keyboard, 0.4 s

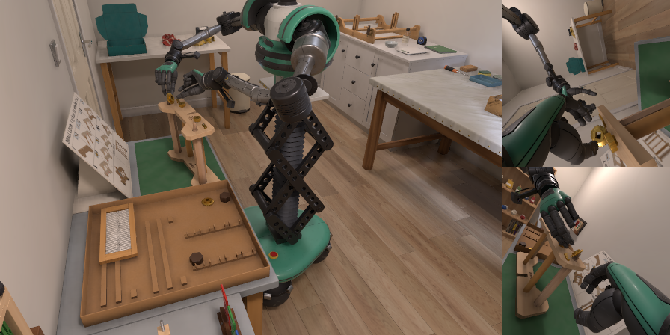R -339 522 1383, -5 90 -44, -16 -45 -88, 34, tips 15 22 124, 24 71 125, 7 71 126, -10 41 66, -22 39 60. L -262 478 1255, -91 42 1, -1 1 -100, 33, tips 15 -23 124, 23 -71 125, 6 -71 125, -10 -40 66, -21 -39 60. Base. Camera 750, 0 54 84, 100 0 0

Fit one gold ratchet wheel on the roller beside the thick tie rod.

L> a12 f4 s2 i1 e10 l1 x3 thumb 0 -1 0 index 0 1 0 middle 0 2 -1 little 0 1 1
